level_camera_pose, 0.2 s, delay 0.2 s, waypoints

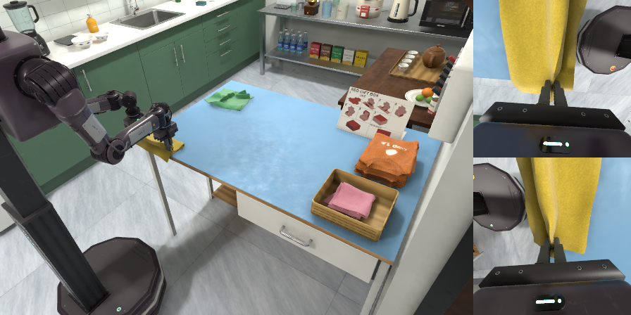R -380 909 1213, 0 100 0, 59 0 80, 7. L -552 913 1334, 0 100 0, -59 0 -80, 7. Base. Camera 1739, -4 63 77, 100 6 0
R405727553500600500559500580007 L362728583500600500441500420007 B500500500

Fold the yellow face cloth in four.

R406722554493599491559512580007 L363723586492599490441488420007
